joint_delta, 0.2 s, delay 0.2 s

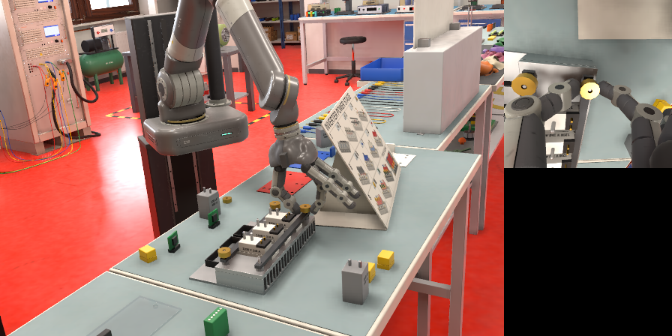R joints -10 29 0 111 1 38 -54, 593 112 78, 11 12 -99, 70 70 16, 21, tips 0 -22 175, 30 120 161, 0 22 178, -30 120 161. Torso joints 723. Base. Camera 1642 -448 606, -87 36 -34, 41 91 -8

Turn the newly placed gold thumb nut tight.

R333499340519542469892484t500508497i500489507m500485495r500489508 B500500500
